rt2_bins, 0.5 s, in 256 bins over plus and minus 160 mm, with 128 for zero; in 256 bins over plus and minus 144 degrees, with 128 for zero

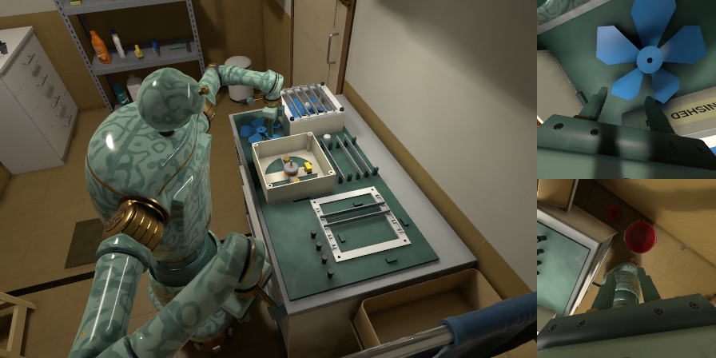R 390 -340 995, 0 0 -100, -41 -91 0, 38. L 337 421 886, 0 0 -100, 17 98 0, 63. Base. Camera 487 -575 1659, -12 67 -73, 99 14 -4

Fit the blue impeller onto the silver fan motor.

0 128 128 128 128 128 128 167 128 127 97 128 128 128 108 128 128 128
